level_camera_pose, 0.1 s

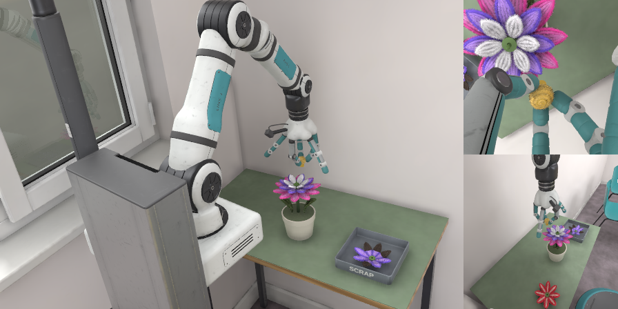R 130 765 1320, 0 100 1, 62 -1 78, 20, tips 0 -17 147, 108 -35 134, 11 15 146, -11 16 146, -103 -34 136. Base. Camera 1017, -6 48 88, 99 12 0
R532691580500600501562499578020t500500500i500500500m500500500r500500500l500500500 B500500500

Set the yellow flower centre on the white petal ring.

R528691572500600500562500578005t500503498m499499499r501498499
